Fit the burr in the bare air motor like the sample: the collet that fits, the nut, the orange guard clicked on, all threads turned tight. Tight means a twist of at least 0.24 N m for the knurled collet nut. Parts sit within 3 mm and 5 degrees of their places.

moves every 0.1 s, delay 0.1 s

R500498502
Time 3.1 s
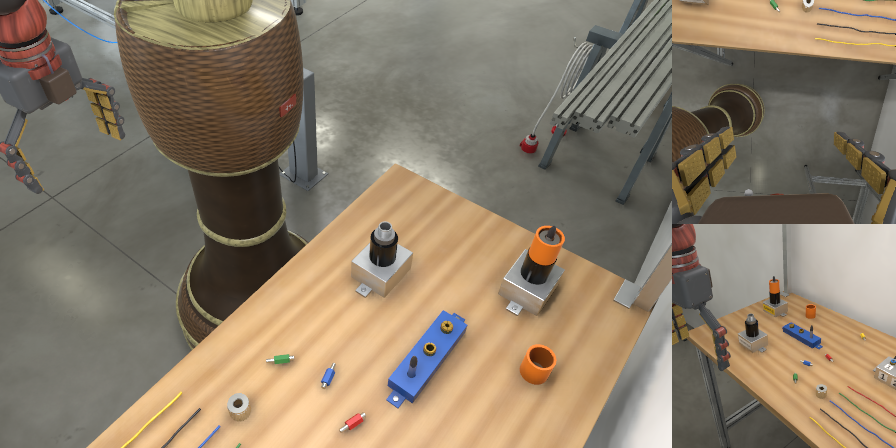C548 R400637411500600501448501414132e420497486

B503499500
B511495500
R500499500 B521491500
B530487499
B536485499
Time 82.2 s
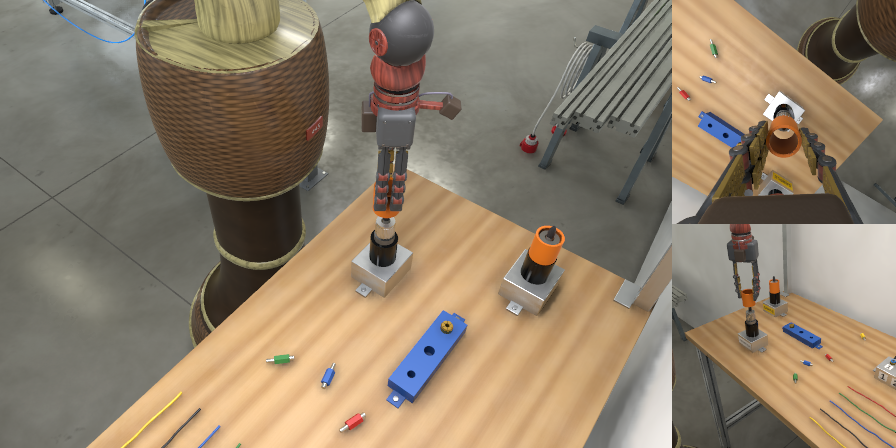C548 R517663420500600500500500600045e482507468

R500516500
R499513501
R499512502
R499514502
R499515501
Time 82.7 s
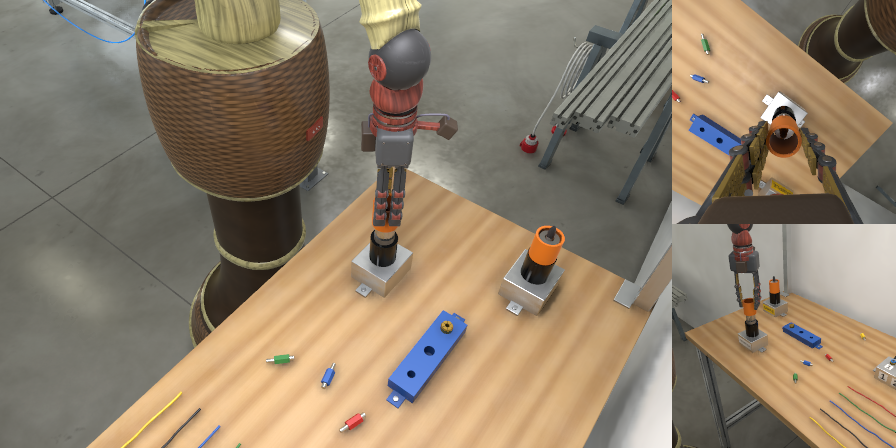C548 R517670420500600500500500600045e485512464

R499514500
R500512500
R500510501
R499509502
R499509502
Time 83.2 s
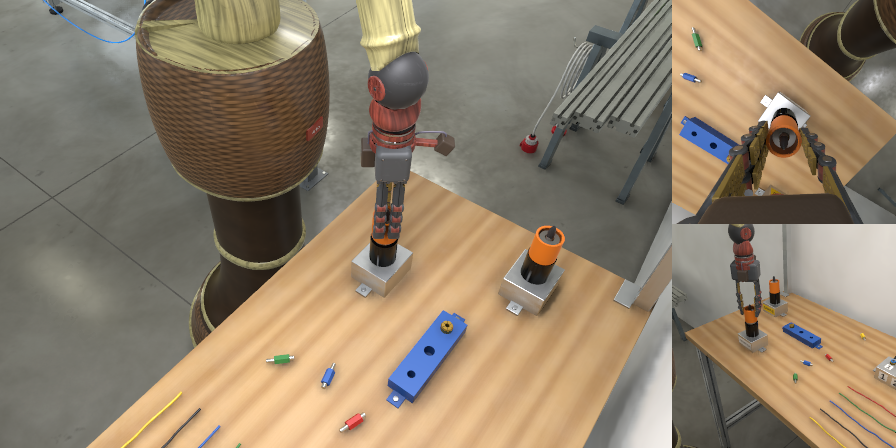C548 R517678420500600500500500600045e488516460

R499508501
R499511501
hold
hold
hold
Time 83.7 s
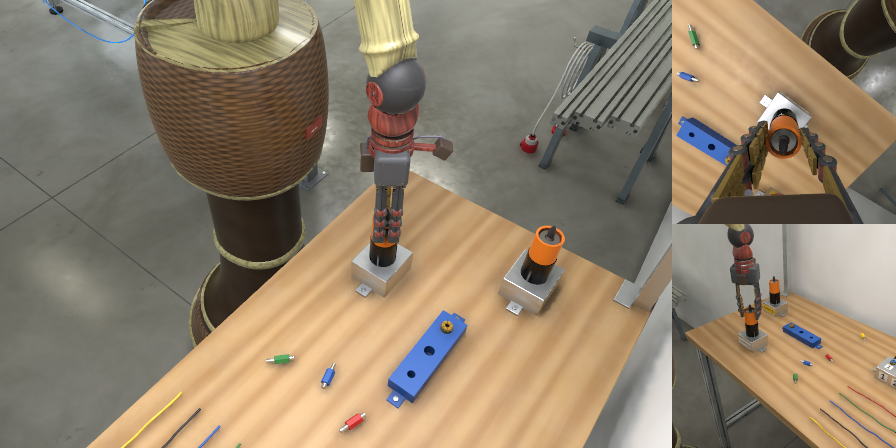C548 R517680420500600500500500600046e488518459

hold
hold
R498503501
R498500501
R498497501
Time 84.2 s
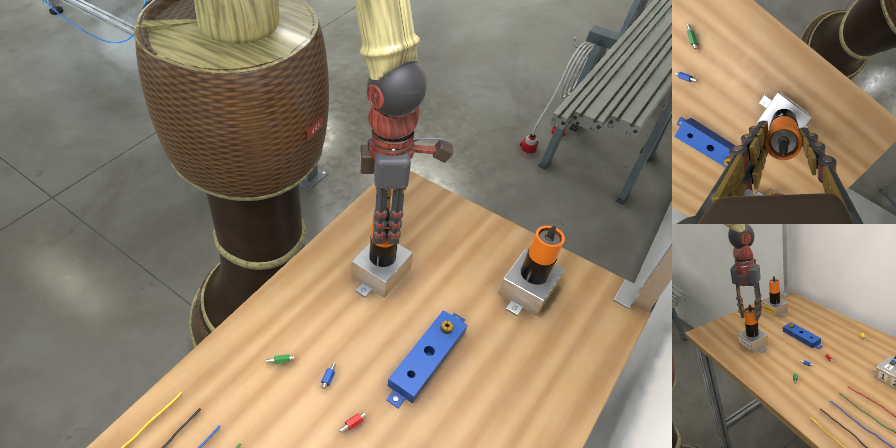C548 R517680420500600500500500600045e488518459

R498495501
R498494501
hold
hold
R499494501500500500515
hold
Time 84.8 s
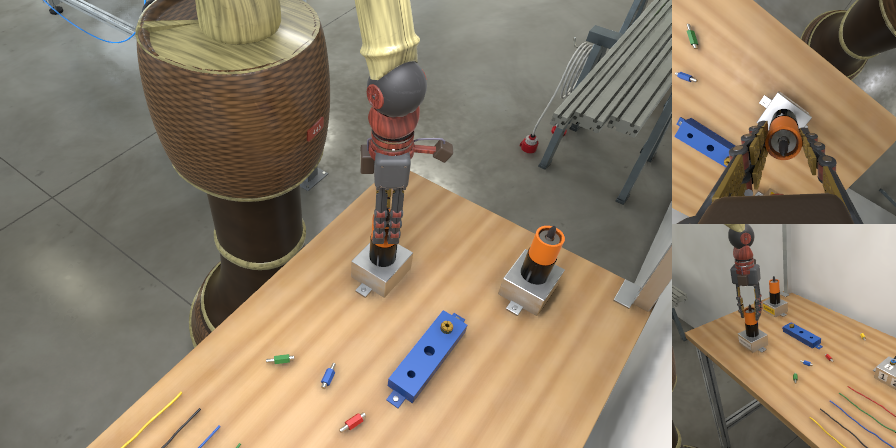C548 R517680420500600500500500600045e488517459

hold
hold
hold
hold
hold
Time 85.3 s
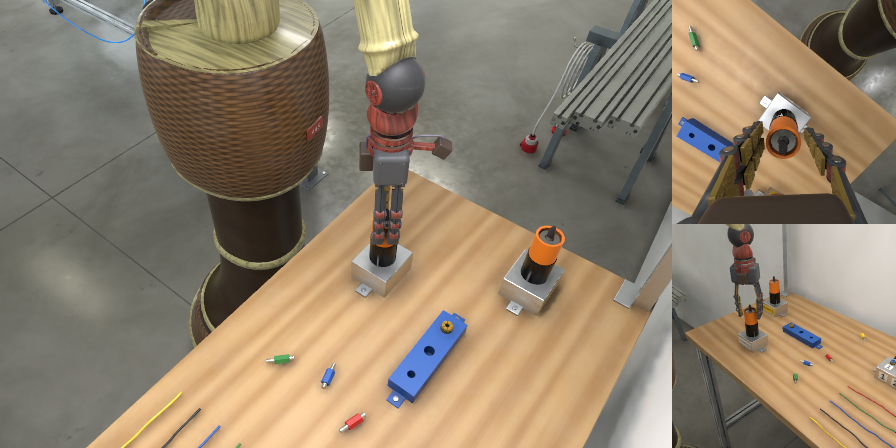C548 R517679420500600500500500600060e488517460

hold
hold
hold
R498493502500500500530
R499485501
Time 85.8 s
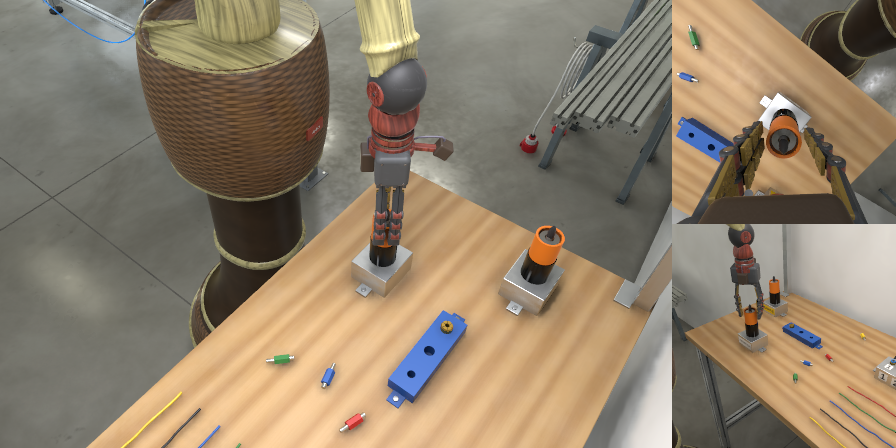C548 R517678420500600500500500600060e487516460

R500474501
R500466501
R499458501
R499454501
R500455501
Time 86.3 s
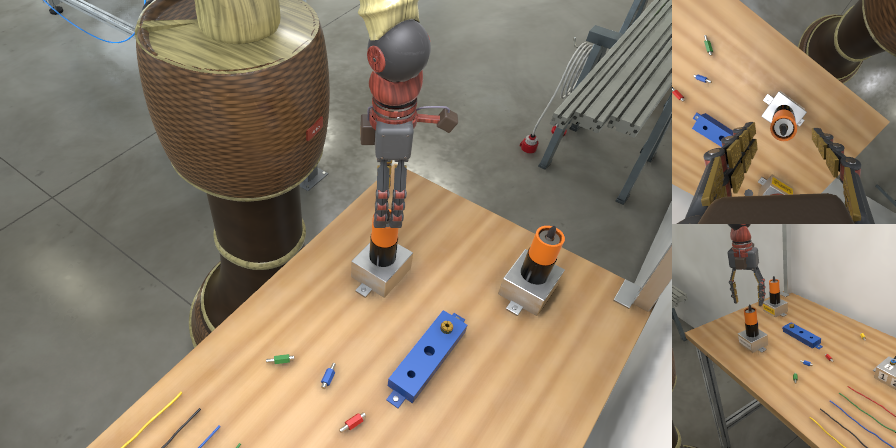C548 R517661420500600500500500600090e481505469

R499461501
R499471501
R500480500
R500490501
hold
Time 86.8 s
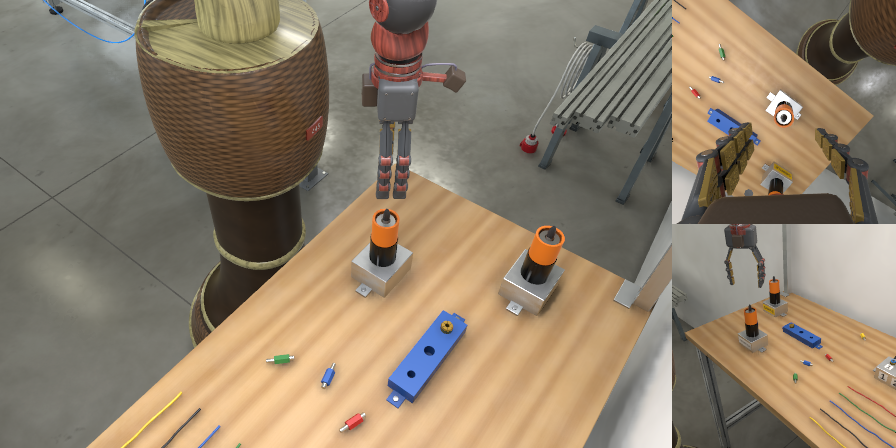C548 R517648420500600500500500600090e476499476

hold
hold
hold
hold
hold
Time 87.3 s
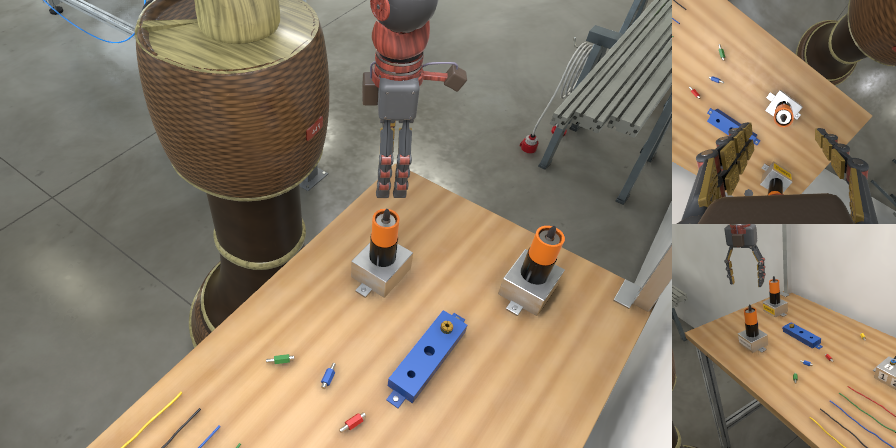C548 R517648420500600500500500600090e476499476

hold
hold
hold
hold
hold
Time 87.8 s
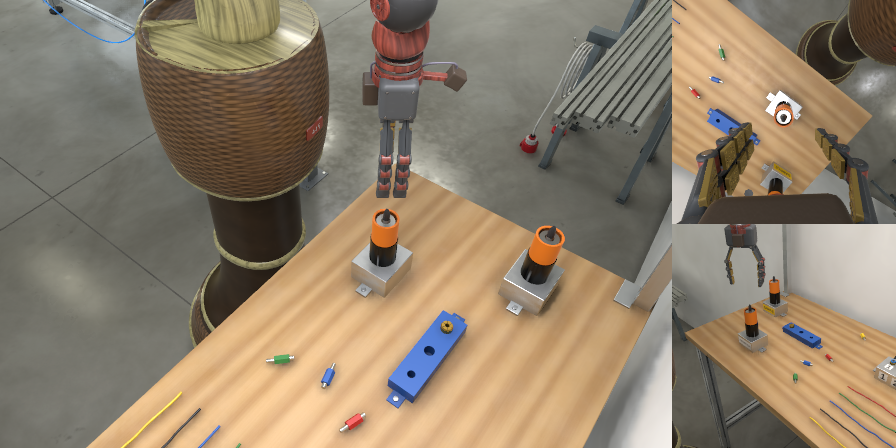C548 R517648420500600500500500600090e476499476

done
